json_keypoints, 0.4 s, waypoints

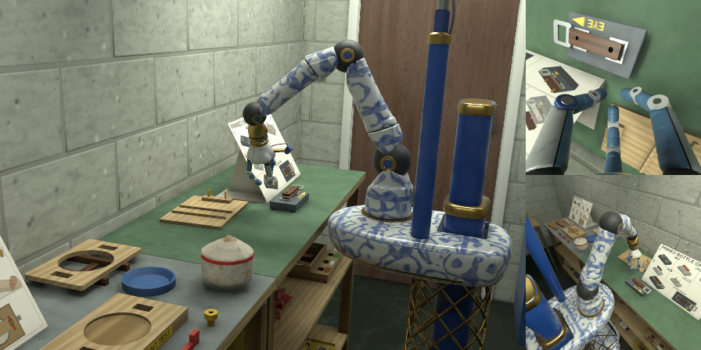R 465 8 96, -2 -36 -93, 22 91 -36, 23, tips 0 -20 147, 17 10 147, -17 10 146. Base. Camera -245 1772 619, 36 -90 -26, -92 -38 3
{"arm": {"points": [467.0, 51.3, 208.3, 460.4, -11.8, 104.1, 469.8, 27.1, 88.8], "thumb": [0.0, -19.6, 146.7], "index": [16.7, 9.9, 146.7], "middle": [-16.5, 9.7, 146.2]}, "base": [0.0, 0.0, 0.000]}

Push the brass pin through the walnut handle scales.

{"arm": {"points": [598.9, 33.6, 201.3, 588.5, 14.1, 81.4, 609.0, 52.7, 81.3], "thumb": [0.0, -20.0, 146.8], "index": [17.2, 10.2, 146.9], "middle": [-17.3, 9.8, 146.7]}}
